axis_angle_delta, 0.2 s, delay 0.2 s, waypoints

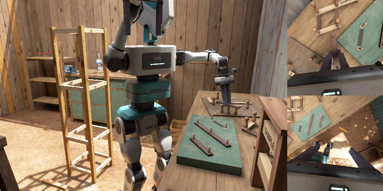R 405 -241 544, 0 0 -100, 0 -100 0, 128. L 355 392 129, 25 1 -97, 4 -100 0, 25. Base. Camera 1126 -659 515, -83 48 -27, 50 87 -1

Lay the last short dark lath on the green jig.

right position: 0.0 0.0 0.0; rotation: 0.78 0.62 -0.05 0.1
left position: 4.5 -10.7 -0.1; rotation: -0.04 -0.02 -1.00 11.5; gripper: 0.0
base: -0.1 0.0 0.0
